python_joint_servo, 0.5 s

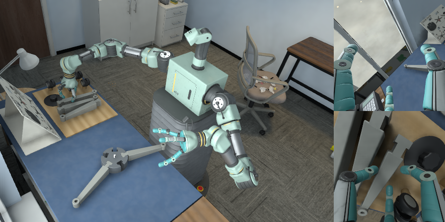R joints 76 70 -83 74 114 -92 122, 490 -565 56, 9 0 -100, -2 -100 0, 56, tips 0 -36 146, 31 18 147, -31 18 147. L joints 24 54 7 144 -144 71 -85, 477 248 367, 88 -47 -8, -47 -88 -4, 142, tips 0 82 147, 71 -41 147, -71 -41 147. Torso joints 338. Base. Camera 992 732 1172, -55 -51 -66, -75 65 12
right.servo_j([1.323, 1.228, -1.442, 1.288, 1.996, -1.611, 2.131])
right.gripper.move(0.056)
right.move_thumb(0.000, -0.036, 0.146)
right.move_index(0.031, 0.018, 0.147)
right.move_middle(-0.031, 0.018, 0.147)
left.servo_j([0.426, 0.935, 0.126, 2.517, -2.505, 1.231, -1.479])
left.gripper.move(0.142)
left.move_thumb(0.000, 0.082, 0.147)
left.move_index(0.071, -0.041, 0.147)
left.move_middle(-0.071, -0.041, 0.147)
torso.move(0.338)
base.move(0.000, 0.000, 0.000)

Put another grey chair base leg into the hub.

right.servo_j([1.298, 1.225, -1.443, 1.287, 1.980, -1.577, 2.119])
